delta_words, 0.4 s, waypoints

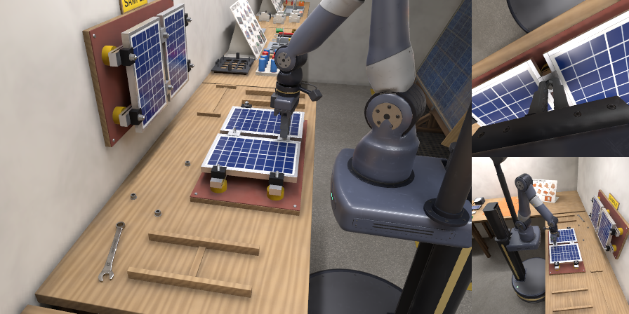R 147 510 984, 0 100 0, -35 0 -94, 12. Base. Camera 604, 0 52 86, 100 -1 0

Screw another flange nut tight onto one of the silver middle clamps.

R right 1 cw 54 close 12 B500500500
